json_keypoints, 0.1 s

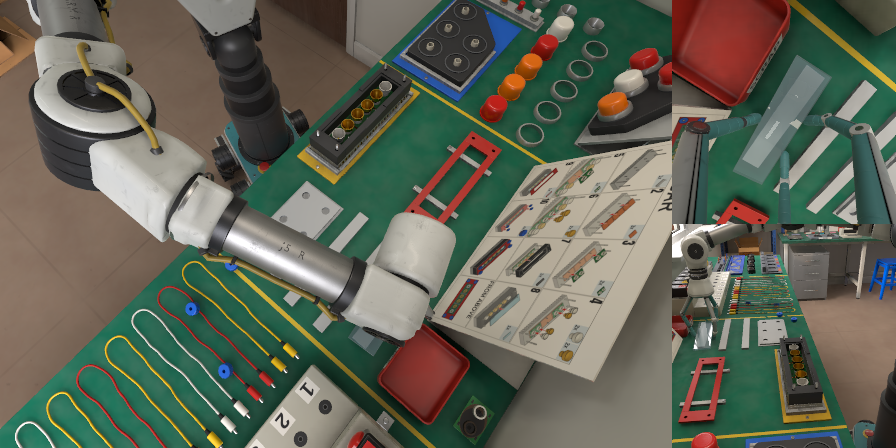R 700 -5 795, 0 1 -100, -91 -41 -1, 70, tips 0 -45 199, 33 20 199, -34 20 199. Base. Camera 756 -139 1483, -31 17 -93, 50 87 -1
{"arm": {"points": [699.3, -5.7, 914.8, 740.4, 13.5, 795.1, 659.0, -23.6, 794.5], "thumb": [0.0, -45.0, 199.3], "index": [33.4, 20.5, 199.5], "middle": [-33.6, 20.5, 199.2]}, "base": [0.0, 0.0, 0.000]}

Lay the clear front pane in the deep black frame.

{"arm": {"points": [699.4, -5.7, 914.5, 733.3, 10.3, 794.7, 666.1, -20.4, 794.3], "thumb": [0.0, -35.2, 198.3], "index": [30.3, 15.5, 198.5], "middle": [-30.6, 15.5, 198.2]}, "base": [0.1, 0.2, 0.000]}
